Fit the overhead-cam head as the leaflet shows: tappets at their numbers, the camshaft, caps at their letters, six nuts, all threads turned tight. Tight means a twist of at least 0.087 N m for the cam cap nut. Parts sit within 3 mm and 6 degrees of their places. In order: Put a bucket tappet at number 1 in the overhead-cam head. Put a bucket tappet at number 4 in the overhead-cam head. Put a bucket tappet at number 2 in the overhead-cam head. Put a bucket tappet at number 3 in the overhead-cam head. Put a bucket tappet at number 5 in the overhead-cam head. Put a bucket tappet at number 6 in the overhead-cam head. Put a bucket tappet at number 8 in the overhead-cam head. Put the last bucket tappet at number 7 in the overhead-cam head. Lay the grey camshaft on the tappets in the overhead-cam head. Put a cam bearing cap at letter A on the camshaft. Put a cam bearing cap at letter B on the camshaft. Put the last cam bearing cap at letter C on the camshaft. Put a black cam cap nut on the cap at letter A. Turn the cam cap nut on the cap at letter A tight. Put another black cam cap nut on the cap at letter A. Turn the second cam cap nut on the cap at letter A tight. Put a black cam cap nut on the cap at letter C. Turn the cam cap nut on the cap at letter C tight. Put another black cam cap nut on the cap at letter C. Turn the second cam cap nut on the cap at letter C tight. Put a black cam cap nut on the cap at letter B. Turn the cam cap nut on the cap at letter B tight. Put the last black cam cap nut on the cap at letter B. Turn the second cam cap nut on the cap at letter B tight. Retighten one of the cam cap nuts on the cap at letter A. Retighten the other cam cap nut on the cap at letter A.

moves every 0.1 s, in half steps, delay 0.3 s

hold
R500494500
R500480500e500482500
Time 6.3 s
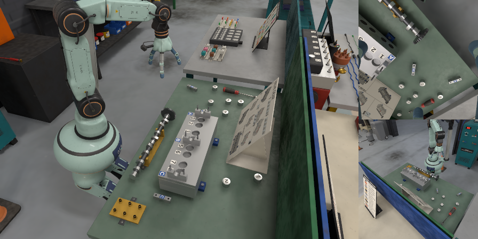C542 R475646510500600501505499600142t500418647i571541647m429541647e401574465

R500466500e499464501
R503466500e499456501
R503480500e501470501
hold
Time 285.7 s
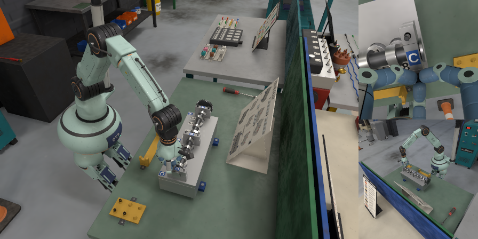C542 R485693397500600500412500453006t500490632i511504633m492507633e432588451

Rt500499500i501500500m499500500
Rt500497500i503502500m497502500
Rt500495500i504503500m495503500
Rt500494500i504504500m494502500
Rt500496500i502503500m496501500
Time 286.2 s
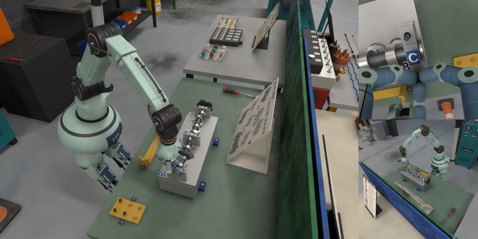C542 R485693397500600500412500453008t500488632i512504633m491507633e432588452

Rt500499500i500502500m498500500
R500498500m499499500
R499484499500498500500
R493472495500490500500t500499501i501501500m499500500
R480474486500466500500
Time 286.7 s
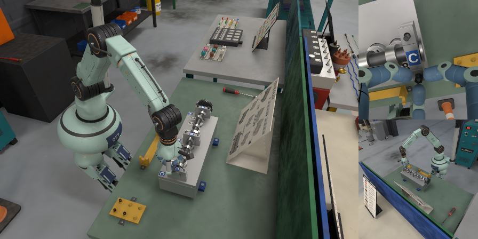C542 R485693397500600500412500453018t500483632i515508633m486509633e432588451

R464484478500444500500t500499500
R455494471500426500500
R451502469501414501500
R449518468501408501500
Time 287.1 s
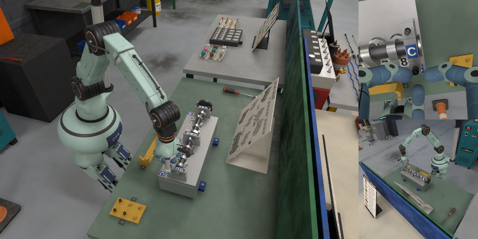C542 R484688396501600500418500443019t500483633i515509633m485509633e430587452

R449534468500408500500
R449548468500408500500
R452554470500408500500
R452558470500408500500
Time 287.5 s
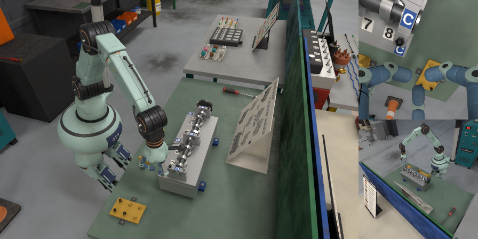C542 R472690388500600500474500403019t500482633i516509633m485509633e426586448

R452558470500408500500
R452558470500406500500
R452556470499408501500
R452558470499408501500
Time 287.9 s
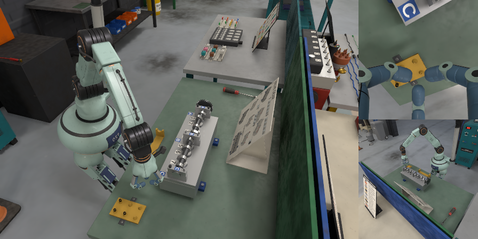C542 R461702381501600500541500409020t500482633i516509633m485509633e425590441

R452558470500408500500
R452558470500408500500
R455554471500414500500
R464542478500432500500
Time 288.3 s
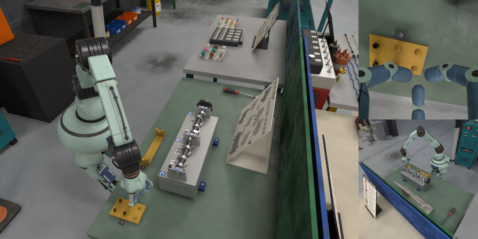C542 R451715375500600500590500456020t500482633i516509633m485509633e424596433

R475530484500450500500
R488516492499474501500
R497504497497492500500
hold
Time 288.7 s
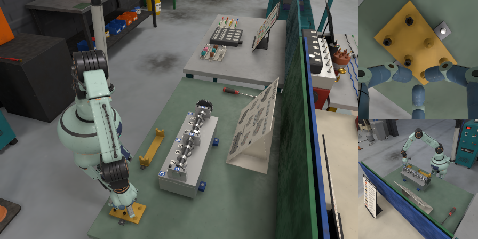C542 R442725369500600501599500512020t500482633i516509633m485509633e422602426

hold
R494514503
R488528505
R490532507
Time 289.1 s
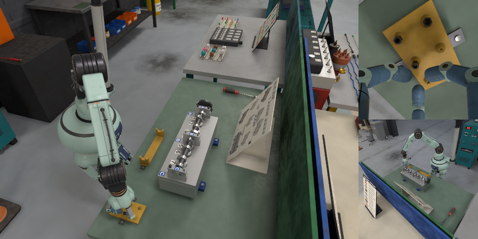C542 R441726368500600500598500519020t500482633i516509633m485509633e422602426

R494528503
R499518501
hold
hold
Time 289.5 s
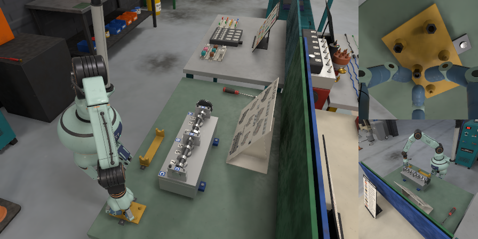C542 R440732369500600500598500519020t500482633i516509633m485509633e422605424

Rt500505500i495497500m505497500
hold
Rt500505500
Rt500504500i495497499m505497499
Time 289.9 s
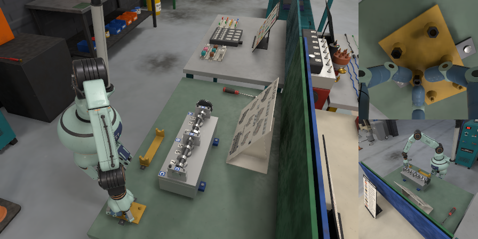C542 R439733369500600500598500519018t500483633i515508633m486508633e422605423

Rt500504500i495497500m505497500
Rt500499500i497499500m500500499
Rt500502497i496498496m504498496
Rt500506495i492496492m508495492
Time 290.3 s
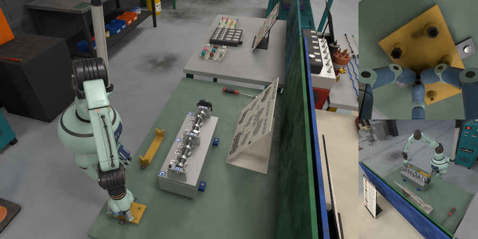C542 R439733369500600499598500519007t500488633i510505633m490506634e422605423

Rt500506496i493496494m508495494
hold
Rm507496496
hold
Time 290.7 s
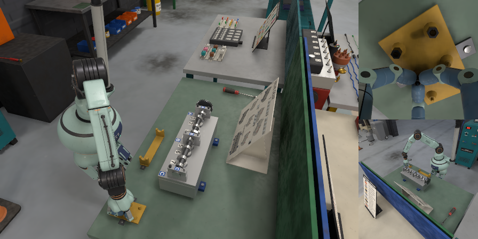C542 R440733369500600500598500519005t500489632i509505632m491505632e422605423

hold
R501482501
R507464502500494500500
R524450508500476500500
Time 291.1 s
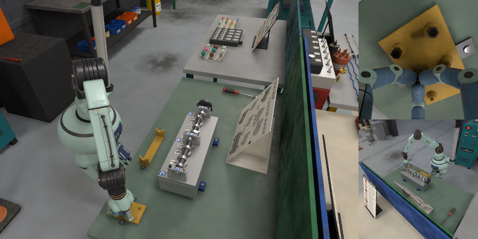C542 R440733369500600500598500519005t500489632i509505632m491505632e422605423

R544442517501456501500
R561436523501442501500
R572432527500434500500
R574430528501430499500
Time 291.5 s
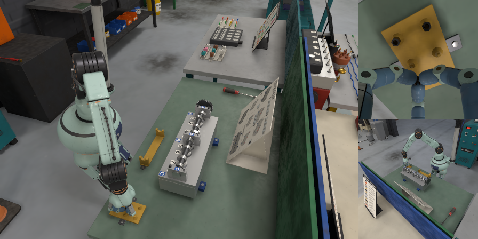C542 R445723371500600500593500536005t500489632i509505632m491505632e423600429

R575428527501428499500t500506497i493495495m509495494
R575428527500428500500t500507496i492495494m510494493
R575430527501430501500i491495493
R576430528503430500500
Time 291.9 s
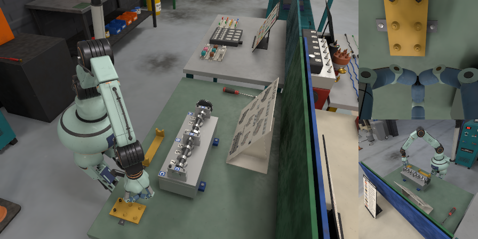C542 R458710377500600500568500573005t500489632i509505632m491505632e426595436

R576432528501430499500
R579440531501426499500
R585452532500422500500
R588472532500424500500
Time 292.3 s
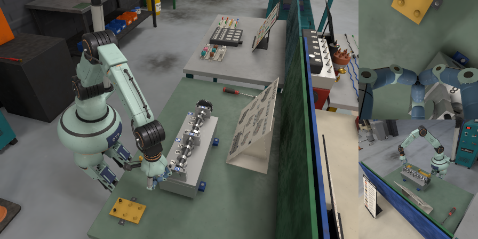C542 R477693384500600500515500599005t500489632i509505632m491505632e430591445

R583494530501432499500
R556514520501454499500
R528524510500476500500
R510518505t500506496i493496495m508495494
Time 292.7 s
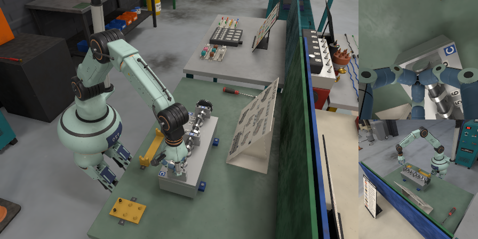C542 R495686391500600500460500592005t500489632i509505632m491505632e437594448

Rt500505497i494497496m506496495
R500502500501500499500
hold
hold
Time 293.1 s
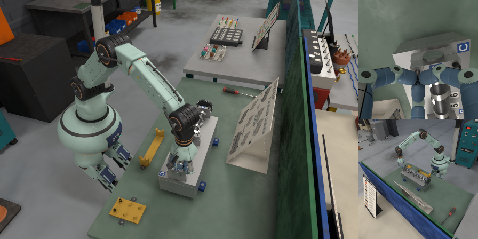C542 R499689393500600500451500587005t500489632i509505632m491505632e439596448

R500510503
R500518503
R501520501499500499500
R500516500
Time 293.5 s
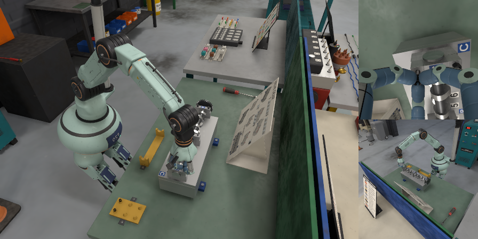C542 R499690393500600500450500587005t500489632i509505632m491505632e439596447

R500508500
R500504500i494496496
Rt500506496i493495495m508495495
Ri492495494m509494494
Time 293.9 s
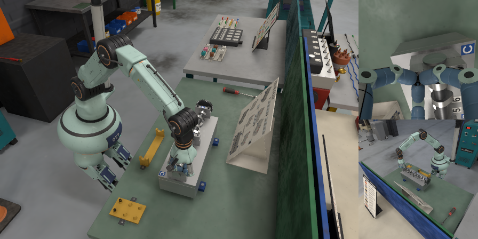C542 R499693393501600500450501587005t500489632i509505632m491505631e440597447

R500502500500508500500t500507496i491495494
R500500500500548500500
R500500500500592500500
R500500500500614500500
R500500500501618499500
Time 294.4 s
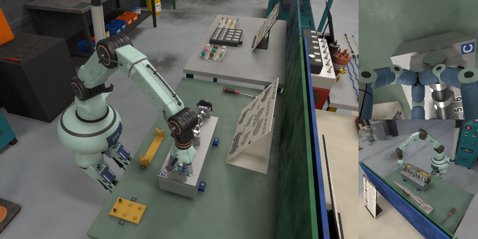C542 R499693393501600500464501593005t500489632i509505631m491505632e440597447

R500500500501616499500
R499500499500618500500
R499500499500618500500
R500500500500618500500
